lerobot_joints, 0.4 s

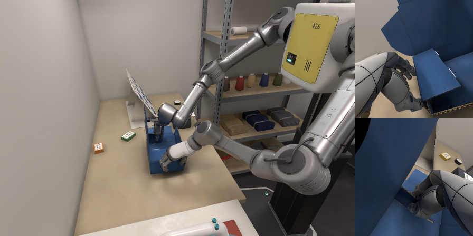R joints 50 18 -75 59 32 -84 145, 700 -168 38, 14 12 -98, 15 -98 -10, 0, tips 17 43 134, 27 57 137, 6 56 134, -12 52 131. L joints 36 31 -76 92 -3 -63 106, 619 75 75, 14 -20 -97, -97 -23 -9, 58, tips 13 -14 134, 24 -88 135, 6 -88 135, -11 -89 132. Torso joints 913. Base. Camera 643 725 700, -6 -86 -51, -100 7 0
{"right_j1.pos": 49.9, "right_j2.pos": 18.0, "right_j3.pos": -75.5, "right_j4.pos": 58.5, "right_j5.pos": 31.8, "right_j6.pos": -84.2, "right_j7.pos": 145.5, "right_grip.pos": 0, "right_thumb_x.pos": 17.3, "right_thumb_y.pos": 42.8, "right_thumb_z.pos": 133.6, "right_index_x.pos": 27.4, "right_index_y.pos": 57.4, "right_index_z.pos": 136.7, "right_middle_x.pos": 6.0, "right_middle_y.pos": 55.7, "right_middle_z.pos": 133.7, "right_ring_x.pos": -11.6, "right_ring_y.pos": 52.2, "right_ring_z.pos": 130.8, "left_j1.pos": 35.8, "left_j2.pos": 31.4, "left_j3.pos": -75.6, "left_j4.pos": 92.4, "left_j5.pos": -2.8, "left_j6.pos": -62.9, "left_j7.pos": 106.1, "left_grip.pos": 56, "left_thumb_x.pos": 12.5, "left_thumb_y.pos": -13.6, "left_thumb_z.pos": 133.9, "left_index_x.pos": 24.4, "left_index_y.pos": -88.1, "left_index_z.pos": 135.5, "left_middle_x.pos": 6.3, "left_middle_y.pos": -87.9, "left_middle_z.pos": 135.3, "left_ring_x.pos": -11.1, "left_ring_y.pos": -88.5, "left_ring_z.pos": 131.6, "t1.pos": 913.1, "forward.pos": 0.0, "left.pos": 0.0, "turn_left.pos": 0.0}

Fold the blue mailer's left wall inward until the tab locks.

{"right_j1.pos": 49.8, "right_j2.pos": 17.3, "right_j3.pos": -75.9, "right_j4.pos": 57.2, "right_j5.pos": 32.1, "right_j6.pos": -83.2, "right_j7.pos": 144.9, "right_grip.pos": 0, "right_thumb_x.pos": 19.3, "right_thumb_y.pos": 63.8, "right_thumb_z.pos": 124.7, "right_index_x.pos": 21.3, "right_index_y.pos": 41.1, "right_index_z.pos": 129.4, "right_middle_x.pos": 6.3, "right_middle_y.pos": 53.3, "right_middle_z.pos": 132.5, "right_ring_x.pos": -11.5, "right_ring_y.pos": 50.4, "right_ring_z.pos": 130.0, "left_j1.pos": 37.5, "left_j2.pos": 27.7, "left_j3.pos": -78.8, "left_j4.pos": 88.1, "left_j5.pos": -12.0, "left_j6.pos": -69.4, "left_j7.pos": 106.6, "left_grip.pos": 58, "left_thumb_x.pos": 12.4, "left_thumb_y.pos": -13.9, "left_thumb_z.pos": 133.9, "left_index_x.pos": 26.0, "left_index_y.pos": -91.0, "left_index_z.pos": 135.0, "left_middle_x.pos": 6.3, "left_middle_y.pos": -88.1, "left_middle_z.pos": 135.3, "left_ring_x.pos": -11.1, "left_ring_y.pos": -88.7, "left_ring_z.pos": 131.6, "t1.pos": 912.3, "forward.pos": 0.0, "left.pos": -0.1, "turn_left.pos": 0.0}
